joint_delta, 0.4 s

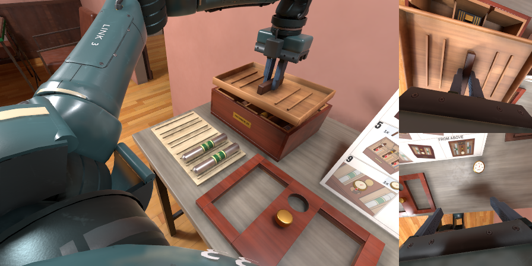R joints -5 121 36 124 -49 93 -133, 299 -280 233, 1 0 -100, 0 -100 0, 110. L joints 118 36 -112 74 -67 93 29, 542 246 170, -1 0 -100, -8 -100 0, 15. Torso joints 266. Base. Head 45 42. Camera 88 59 400, 53 53 -67, 71 -71 0

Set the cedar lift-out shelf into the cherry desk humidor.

R500499499501499500500500 L440455491364483477376485 B500500500
